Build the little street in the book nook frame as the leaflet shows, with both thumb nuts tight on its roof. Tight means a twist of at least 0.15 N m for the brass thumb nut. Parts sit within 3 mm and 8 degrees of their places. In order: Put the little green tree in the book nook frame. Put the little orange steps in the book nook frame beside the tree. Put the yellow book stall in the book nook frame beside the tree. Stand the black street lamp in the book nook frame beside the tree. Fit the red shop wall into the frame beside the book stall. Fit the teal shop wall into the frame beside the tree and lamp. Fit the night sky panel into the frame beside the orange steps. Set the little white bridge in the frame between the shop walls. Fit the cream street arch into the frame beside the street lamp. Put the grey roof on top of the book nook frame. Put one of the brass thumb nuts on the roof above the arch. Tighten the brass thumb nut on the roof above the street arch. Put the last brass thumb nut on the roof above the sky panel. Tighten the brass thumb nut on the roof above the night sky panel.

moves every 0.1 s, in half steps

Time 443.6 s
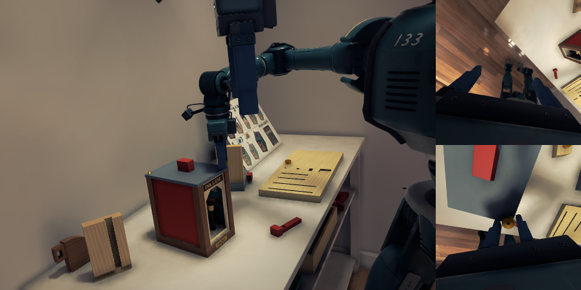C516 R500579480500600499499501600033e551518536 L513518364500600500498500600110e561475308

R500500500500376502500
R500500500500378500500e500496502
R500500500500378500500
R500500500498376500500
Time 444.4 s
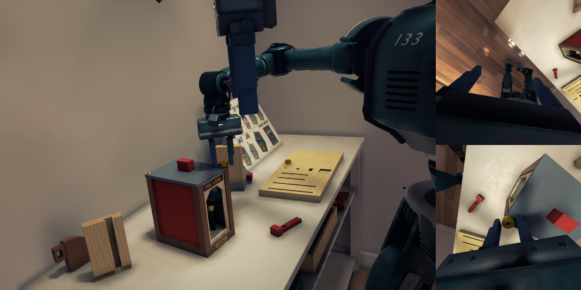C516 R501579480500600499403500477033e550518536 L513518364500600500498500600110e561475308

R500498500498376500500
R500500500498378500500
R500500500500378500500e498498500
R500500500500376502500
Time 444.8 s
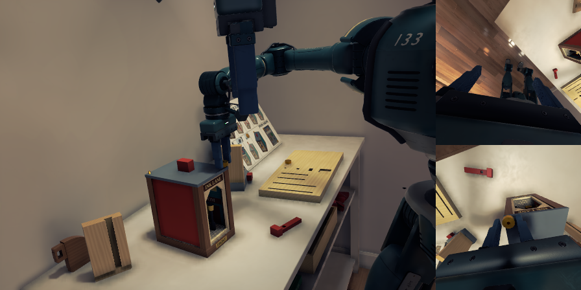C516 R501579480501600499448500415033e550518536 L513518364500600500498500600110e561475308

R500500500500376500500
R500500500500378500500e500498502
R500500500498378500500
R500500500498384500500
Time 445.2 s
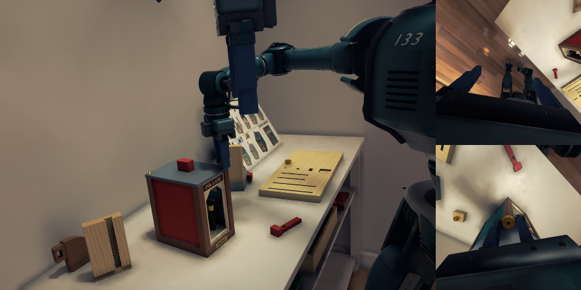C516 R501578480501600499544499410033e550518536 L513518364500600500498500600110e561475308

R500500500500426500500
hold
R500500500500496500500
hold
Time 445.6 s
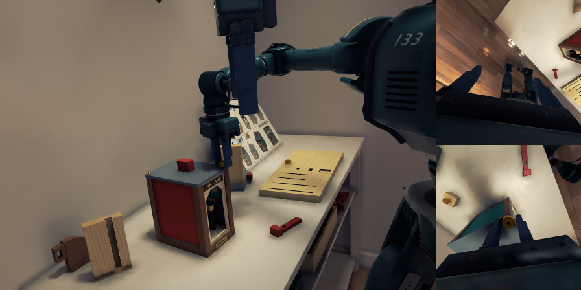C516 R501578480501600499563499422033e550518536 L513518364500600500498500600110e561475308

hold
R500500500500550500467e500496502
R500500500502600500500
R500500500502622500500
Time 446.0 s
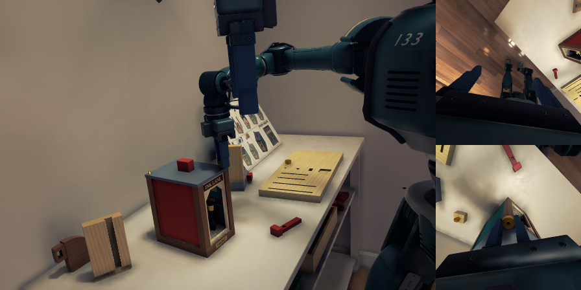C516 R501578480501600500521500402024e550518536 L513518364500600500498500600110e561475308

R498500500500622500500e500498502
R498500500500622500500
R498500500500624500500
R498500500500624500500
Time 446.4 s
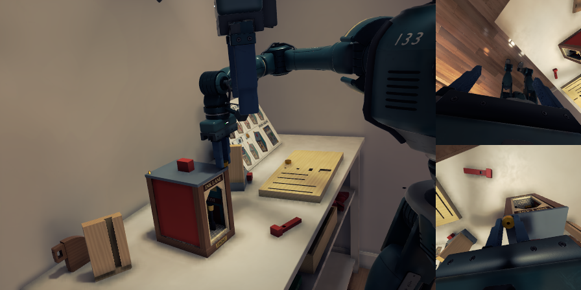C516 R501579480500600499437500422024e551518536 L513518364500600500498500600110e561475308

R500500500500624498500e500498502
R500500500502622498500
R498500500502622498500
R498500500500624500500
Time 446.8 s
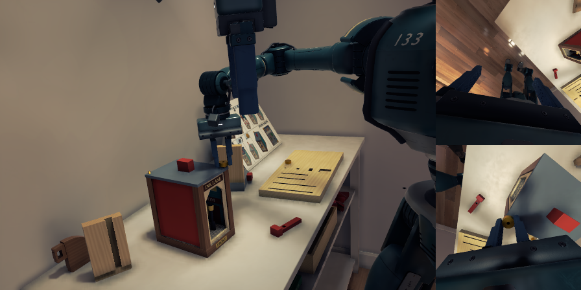C516 R501579480501600499401501489024e550518536 L513518364500600500498500600110e561475308

R498500500500624500500e498496502
R498500500500624500500
R498500500500622500500
R498500500500624500500
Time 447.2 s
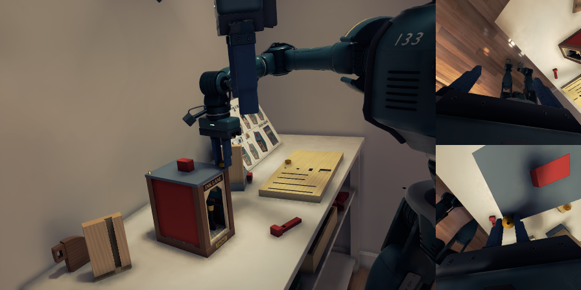C516 R501579480500600499438501578024e551518536 L513518364500600500498500600110e561475308

R498500500500624498500
R498500500500624498500e498496500
R498500500502624500500
R500500500502622500500
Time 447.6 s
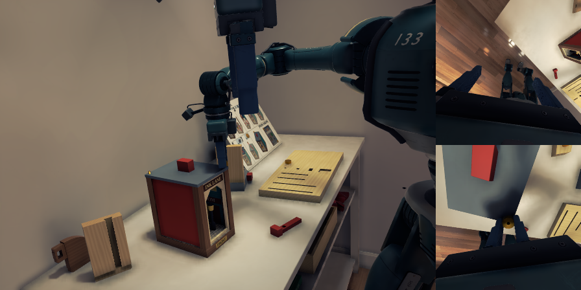C516 R500579480500600499523501597023e551518536 L513518364500600500498500600110e561475308

R500500500502622500500
R500500500502624500500
R500500500500624498500e498496500
R500500500500624498500
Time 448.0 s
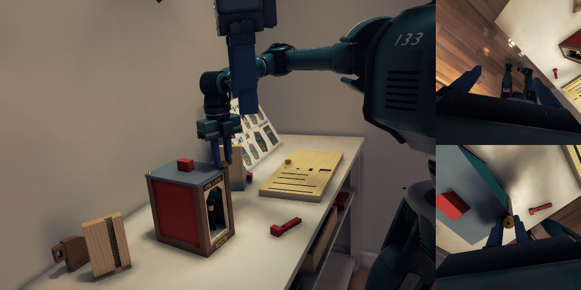C516 R501579480500600499590500543023e551518536 L513518364500600500498500600110e561475308

R500500500500622498500
R500500500500622498500
R500500500500616498500
R498500500500574498500
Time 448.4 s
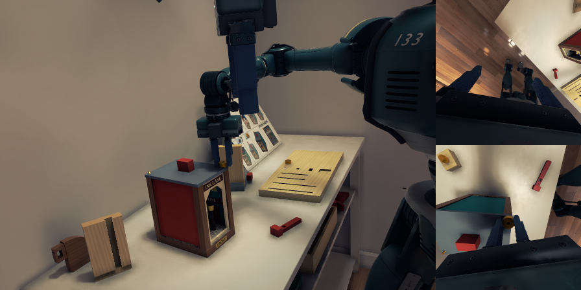C516 R501579480500600500592500462023e551519536 L513518364500600500498500600110e561475308

R498500500500528498500
hold
hold
R498500500500450500510e498492500
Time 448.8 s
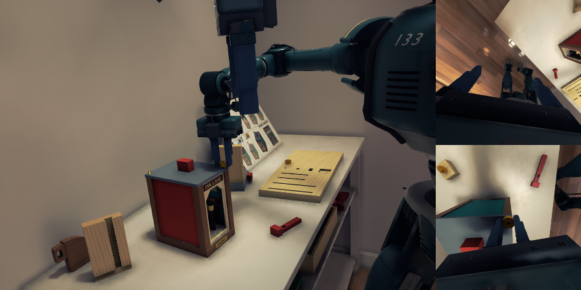C516 R501579480500600500591500460023e551519536 L513518364500600500498500600110e561475308

R498500500500402500500
R500500500500380500500
R502502498498378500500
R500500500498378500500
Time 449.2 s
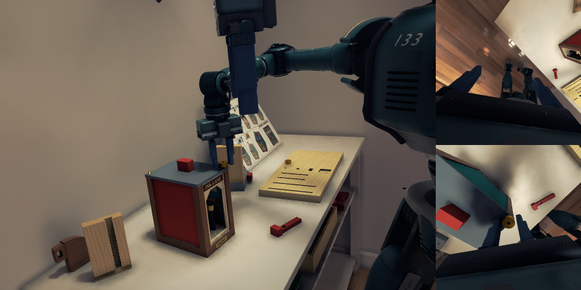C516 R500579480500600499590500543033e551519536 L513518364500600500498500600110e561475308

R500500500500378500500e498494500
R500500500500378500500
R500500500500378502500
R500500500500378502500
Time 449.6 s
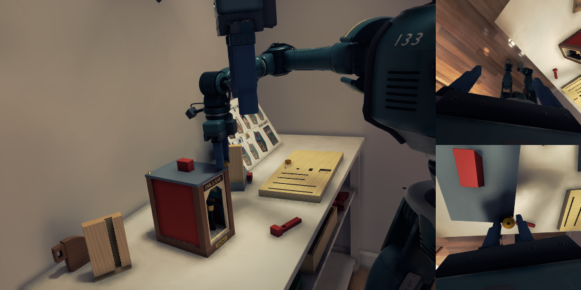C516 R500579480500600500523501597033e551518536 L513518364500600500498500600110e561475308

R500500500500378500500
R500500500500378500500e498494502
R500500500498378500500
R500500500498380500500
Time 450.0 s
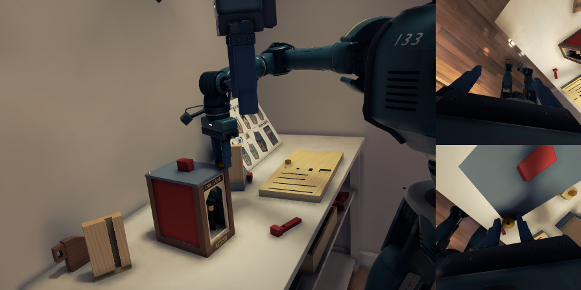C516 R500579480500600499448501586033e551518536 L513518364500600500498500600110e561475308

R500500500500380500500
R500500500500378502500
R500500500498378500500e500496502
R500500500498378500500
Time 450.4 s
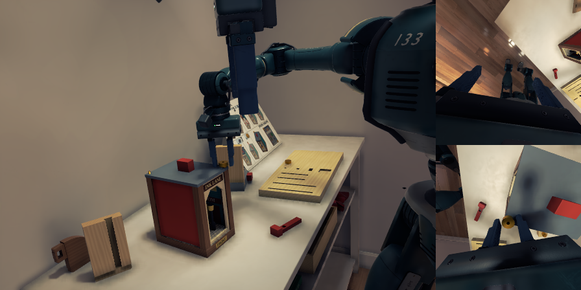C516 R501579480501600499401501515033e551518536 L513518364500600500498500600110e561475308

R500500500500378502500
R500500500500378502500
R500500500500378500500
R500500500500380500500e498496500
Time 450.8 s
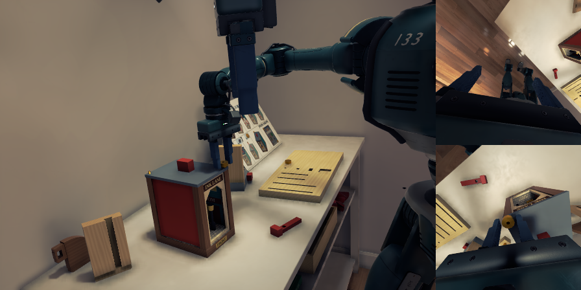C516 R500579480500600499426500432033e551518536 L513518364500600500498500600110e561475308

R500500500500380500500
R500500500500378500500
R500500500500386500500
R500500500500428500500
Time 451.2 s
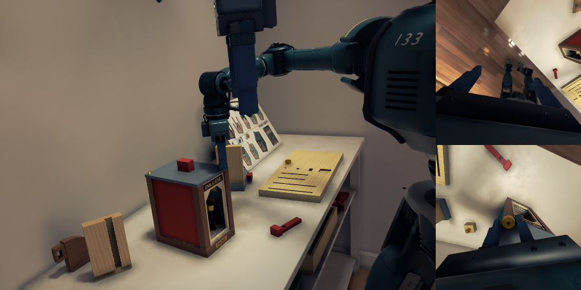C516 R500579480500600500511500401033e550518536 L513518364500600500498500600110e561475308

R500500500500472500500
hold
hold
R500500500500546500484e500494502
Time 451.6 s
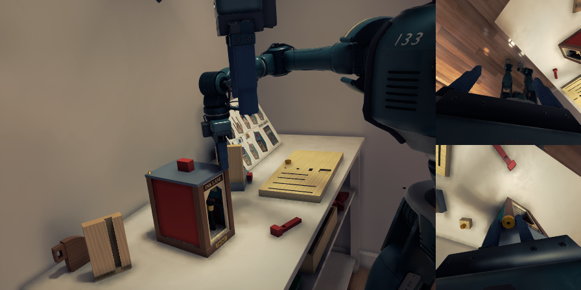C516 R500579480501600500513500401033e550518536 L513518364500600500498500600110e561475308

R500500500500592500500
R500500500500610500500
R500500500500612500500
R500500500500612500500e498498500
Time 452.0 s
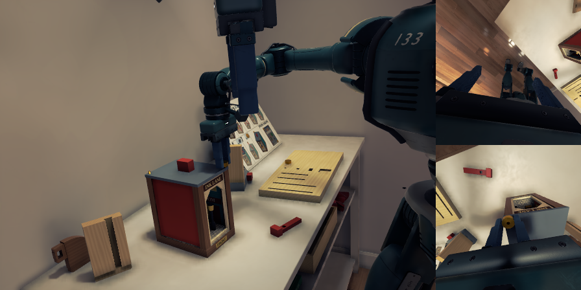C516 R501579480500600499438500422025e551518536 L513518364500600500498500600110e561475308

R500500500500612498500
R500500500500612498500
R500500500500614498500
R500500500502614500500e496496500
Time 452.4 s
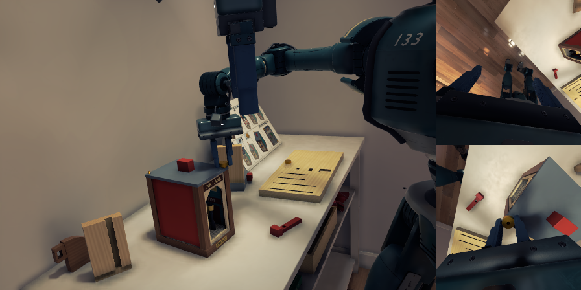C516 R501579480500600499402500482025e551518536 L513518364500600500498500600110e561475308

R500500500502612498500
R498500500500612498500
R498500500500612500500
R498500500500612500500
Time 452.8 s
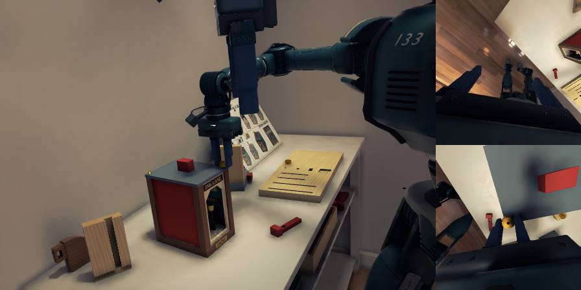C516 R501579480500600499426501567025e551518536 L513518364500600500498500600110e561475308

R498500500500612498500e498496500
R498500500500612498500
R498500500502614500500
R498500500502614500500
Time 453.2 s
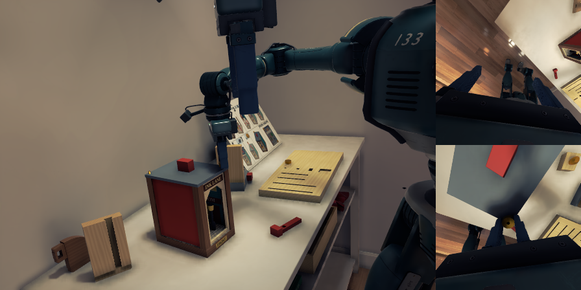C516 R501579480500600499499501600025e551518536 L513518364500600500498500600110e561475308

R498500500500612500500
R498500500500612500500e500494502
R500500500500606500500
R500500500500568498500
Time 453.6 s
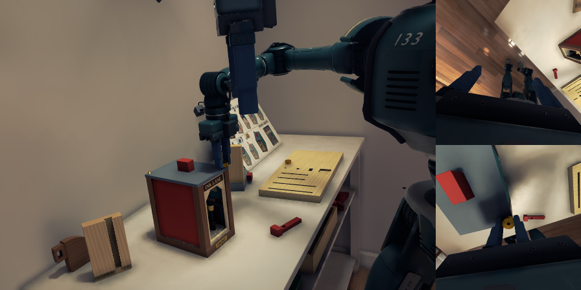C516 R500579480500600499568501573024e551518536 L513518364500600500498500600110e561475308

hold
R500500498500506500500
hold
hold
R500500498500520500500
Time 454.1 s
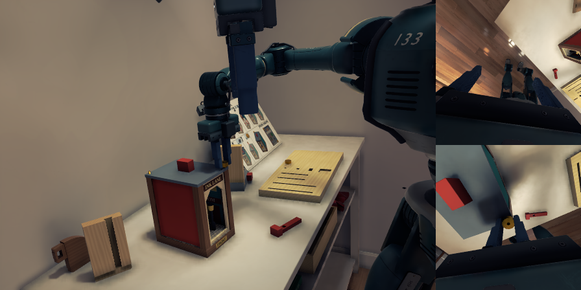C516 R500579480500600499571500570023e550518536 L513518364500600500498500600110e561475308

R500500498500536500500
R500500500500530500500
R500500500500514500500
R500500500500506500504
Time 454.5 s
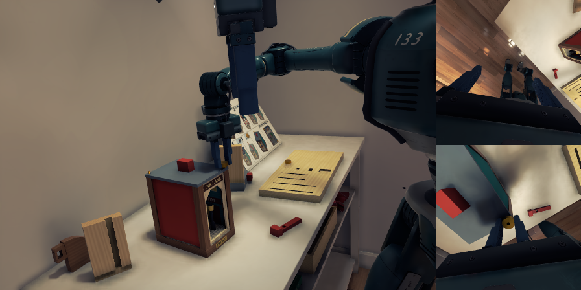C516 R501579480500600500582500557024e551518536 L513518364500600500498500600110e561475308

hold
hold
hold
hold
R500500500500502500515
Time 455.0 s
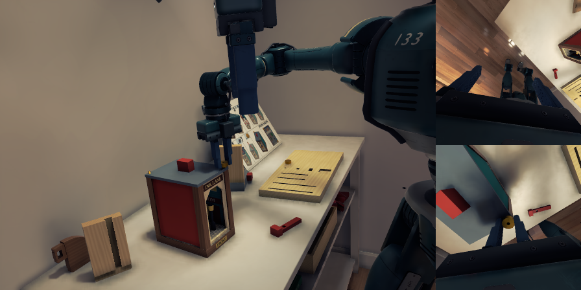C516 R501579480500600500582500557024e551518536 L513518364500600500498500600110e561475308

hold
R500500500500500500500
hold
R500490500
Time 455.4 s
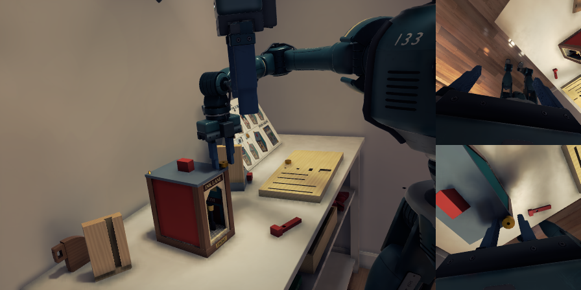C516 R501579480500600500582500557039e551518536 L513518364500600500498500600110e561475308

R500476500
R500452502
R502426504
R513434526500492500500
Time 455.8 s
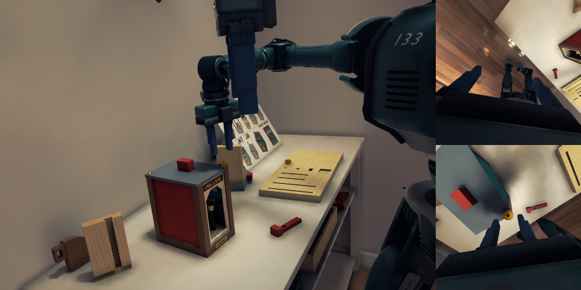C516 R501567481500600499582501557039e551515536 L513518364500600500498500600110e561475308

R536476567500480500500
R552518599500474500500
R558540609500470500500
R558550607500470500500
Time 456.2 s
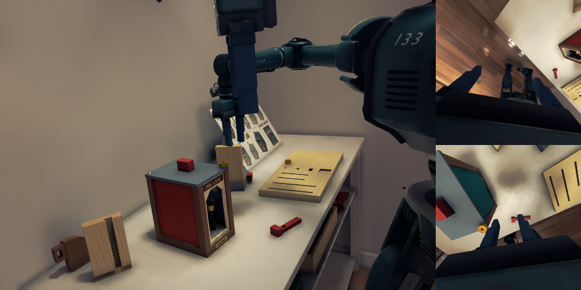C516 R512571501500600499569501572039e568516546 L513518364500600500498500600110e561475308

R558552605500470500500
R558552607502470500500
R558552607502468500500
R558552605500468500500
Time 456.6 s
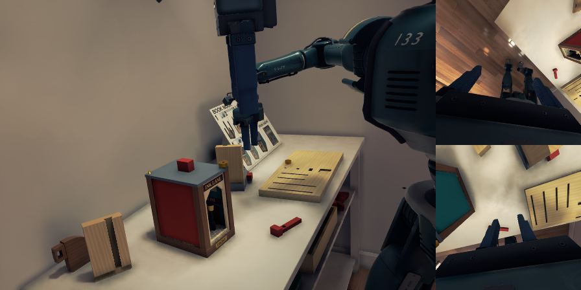C516 R524582524500600500552500586039e591518552 L513518364500600500498500600110e561475308

R556552607500470500500e584498504
R556552607502470500500e574500500
R556552607502470500500e564500495 Le500502500
R558552607500468500500e554496495
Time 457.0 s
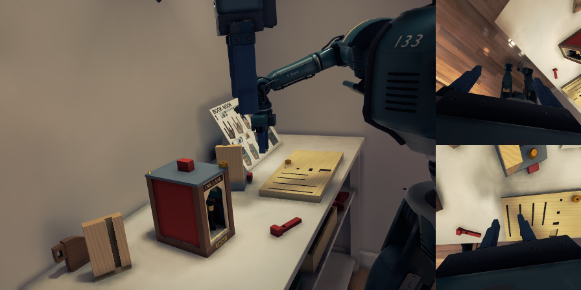C516 R536593547500600500532500595039e607518551 L513518364500600500498500600110e561476308

R556552607500468500500e542494495
R556552607502470500500e530498497
R556552607502470502500
R558552607502468502500
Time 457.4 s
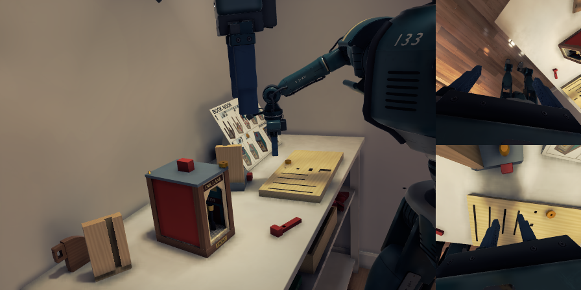C516 R549604569499600500510500599039e614517550 L513518364500600500498500600110e561476308

R558552607502468500500
R554548603502470500500
R548544595500472500500e476514503 Le500500500
R540536577500478500500
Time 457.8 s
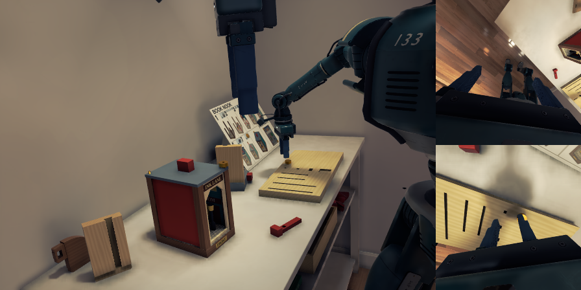C516 R560614590499600500490500599039e611518551 L513518364500600500498500600110e561476308

R527524553502484500500
R517514532502490500500
R508508516
R504504508500498500500
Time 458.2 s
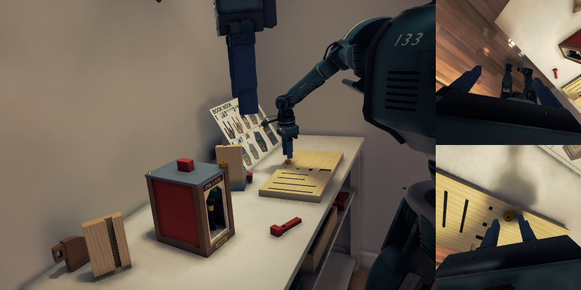C516 R563617596499600500484500599039e607520551 L513518364500600500498500600110e561476308

hold
hold
hold
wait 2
R500514498
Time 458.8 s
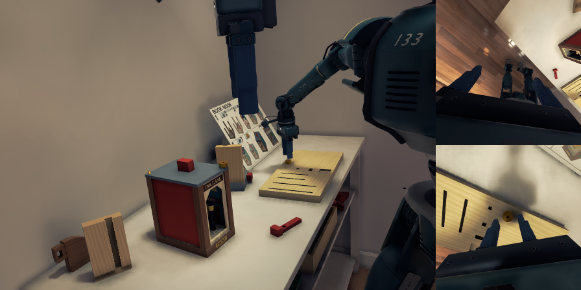C516 R563617596499600500483500599039e606520551 L513518364500600500498500600110e561476308

R500528498
R498530498
R500524500
R500516500e478496503
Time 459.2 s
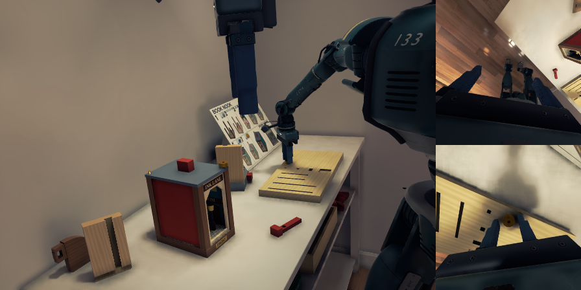C516 R563623596499600500483500599039e602521552 L513518364500600500498500600110e561476308

R502510500
hold
hold
hold
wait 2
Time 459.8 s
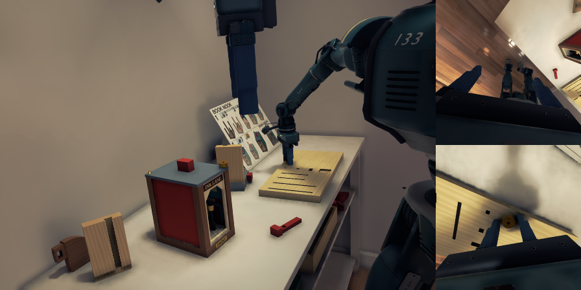C516 R563624596499600500483500599039e600520552 L513518364500600500498500600110e561475308

R498500500500500498461
hold
R500500500
hold
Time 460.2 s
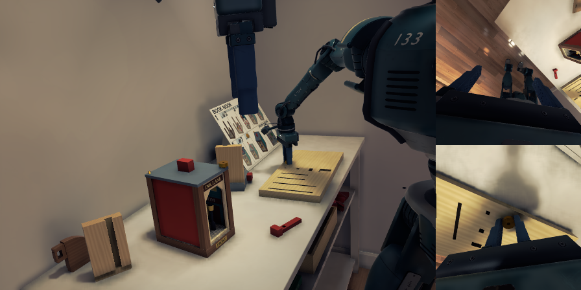C516 R563624596500600500483500599025e599520552 L512518364500600500498500600110e561475308

hold
hold
R500490500
R500472500
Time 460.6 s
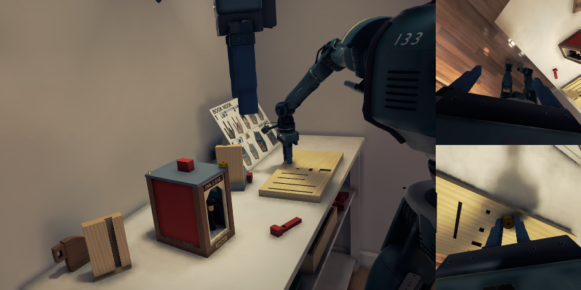C516 R563624596500600500483500599025e600520552 L512518364500600500498500600110e561475308

R498444498e542480497 Le500500500
R500416498
R500394498
R496380496500498502500
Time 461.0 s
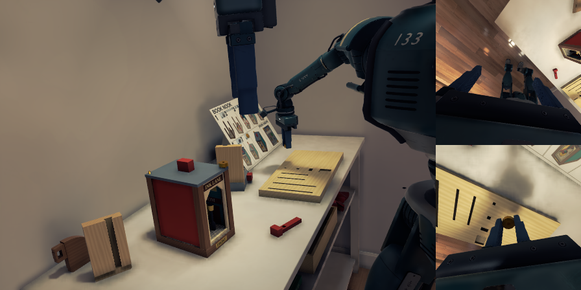C516 R563604596499600501483499599025e611515551 L513518364500600500498500600110e561475308

R480382482500486500500
R457396457498470500500
R433426434498454500500
R418458416498440500500
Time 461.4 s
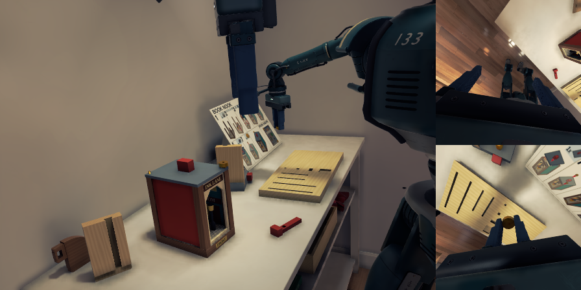C516 R555585588499600501464499593025e617511549 L513518364500600500498500600110e561475308

R410478406498434500500e466516509
R408486406500432500500
R408486406500434500500
R408486406498434500500
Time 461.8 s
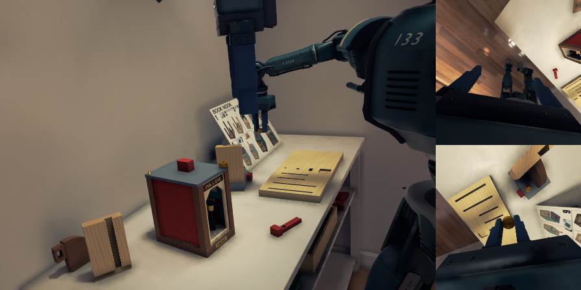C516 R533581566500600500421500561025e608514551 L513518364500600500498500600110e561475308

R408486406498434500500
R408486406500432500500
R408484406500434500500
R408484408500434500500
